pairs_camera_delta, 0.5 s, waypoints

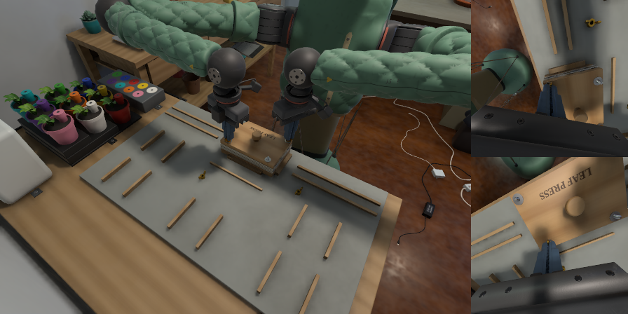R -19 -64 731, 0 66 75, 70 54 -47, 2. L 155 -64 731, 0 66 75, -88 35 -31, 2. Camera 598, 0 -66 -75

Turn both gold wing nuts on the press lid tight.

R: position x=+0 y=+0 z=-1 rotation rx=-0.3 ry=-34.4 rz=-39.2 grip=+34 | L: position x=+1 y=+0 z=+0 rotation rx=-0.2 ry=-34.4 rz=-39.4 grip=+35
